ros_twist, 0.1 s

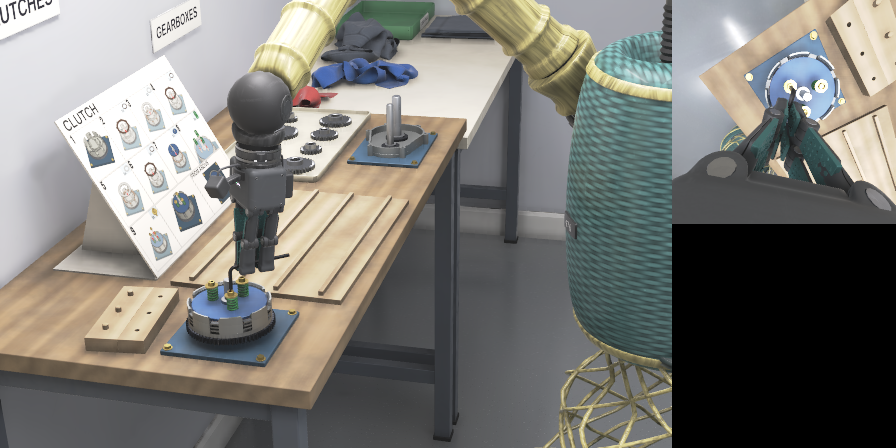R 716 178 125, 9 2 -100, 37 -93 2, 4. Base. Camera 714 1639 793, -7 -92 -39, -100 9 -3

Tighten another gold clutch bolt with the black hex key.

twist: {linear: {x: 0.000, y: 0.000, z: 0.000}, angular: {x: 0.00, y: 0.00, z: 0.00}}
gripper: {position: 0.000}
cmd_vel: {linear: {x: 0.000, y: 0.000}, angular: {z: 0.00}}
